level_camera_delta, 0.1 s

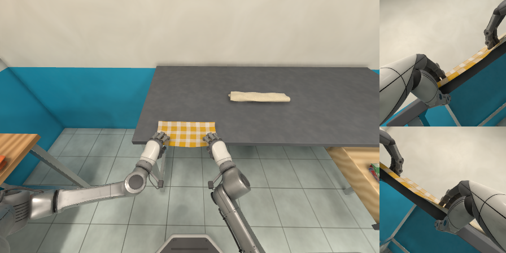R 84 593 419, -24 63 74, -20 -78 60, 33, tips 15 27 134, 25 77 136, 6 76 136, -12 75 132. L -117 593 423, 24 63 74, -19 78 -60, 34, tips 15 -26 134, 25 -76 136, 6 -76 136, -11 -74 132. Base. Head 0 48. Camera 1388, 0 74 67, 100 0 0

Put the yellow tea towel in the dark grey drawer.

R499498496502500501490t501504500i500493499m500494499r500496500 L501499495501500500491t501496500i500506500m500506499r500503500 B500500500
